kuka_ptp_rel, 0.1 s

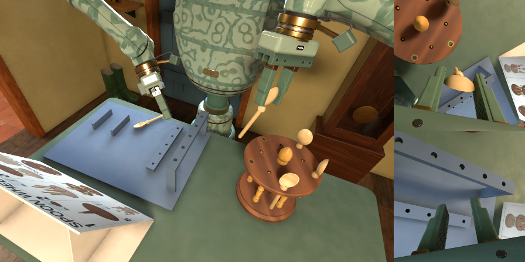R joints 97 36 -124 121 -141 31 -23, 398 -37 161, 26 58 -77, 75 39 54, 30. L joints 85 53 -68 121 124 -123 -20, 428 223 327, 26 -2 -96, 75 -62 22, 36. Torso joints 468. Camera 833 224 581, -68 -25 -69, -41 91 6

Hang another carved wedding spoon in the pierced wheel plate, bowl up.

R: PTP_REL {A1 -0.36, A2 -0.33, A3 -0.88, A4 1.20, A5 -1.00, A6 3.36, A7 -2.78}
L: PTP_REL {A1 1.84, A2 0.20, A3 -2.47, A4 2.26, A5 1.60, A6 -2.21, A7 2.79}
L: GRIP(26.4)
